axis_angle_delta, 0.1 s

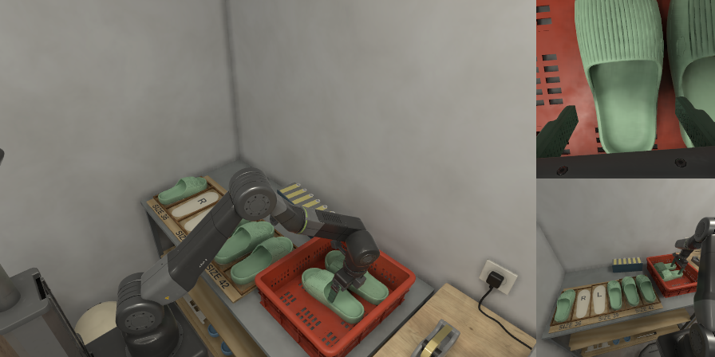R 607 -252 91, -1 21 -98, 100 1 -1, 102. Base. Camera -20 -688 1034, 51 65 -56, 78 -63 -3

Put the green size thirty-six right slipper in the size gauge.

position: 0.0 0.0 -1.5; rotation: -1.00 0.06 -0.07 2.1
base: 0.0 0.0 0.0
